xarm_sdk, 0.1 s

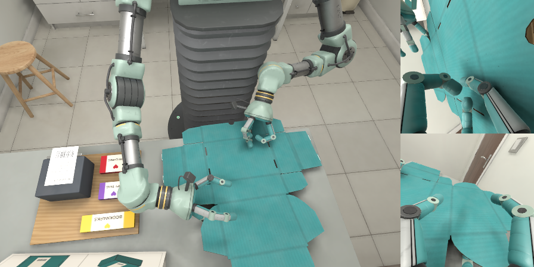R 615 -55 83, 19 97 -17, 98 -20 -5, 101, tips 0 -58 147, 50 29 147, -51 30 146. L 413 66 13, 75 -33 -57, -65 -27 -71, 14, tips 0 -8 142, 16 -9 109, -16 -10 108. Base. Camera 708 -139 697, -46 5 -89, 10 100 1
right.set_servo_cartesian([615.0, -54.9, 83.4, -163.0, -79.7, 61.6])
right.set_gripper_position(602)
right.move_thumb(0.0, -57.8, 147.0)
right.move_index(50.1, 28.6, 147.0)
right.move_middle(-51.1, 30.3, 146.4)
left.set_servo_cartesian([412.7, 66.4, 13.2, -128.9, -24.7, -95.1])
left.set_gripper_position(86)
left.move_thumb(0.0, -8.2, 142.4)
left.move_index(16.2, -9.1, 108.7)
left.move_middle(-16.3, -9.6, 108.2)
base.move(0.0, 0.0, 0.0)

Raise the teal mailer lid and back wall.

right.set_servo_cartesian([615.8, -54.7, 83.2, -163.0, -79.6, 61.5])
right.set_gripper_position(590)
right.move_thumb(0.0, -58.4, 146.9)
right.move_index(50.1, 28.5, 146.7)
right.move_middle(-49.3, 29.0, 146.6)
left.set_servo_cartesian([414.3, 68.0, 6.1, -129.4, -24.2, -94.9])
left.set_gripper_position(0)
left.move_thumb(0.0, 0.8, 147.0)
left.move_index(16.3, -9.8, 108.9)
left.move_middle(-16.4, -9.6, 108.1)
base.move(0.1, 0.1, 0.0)
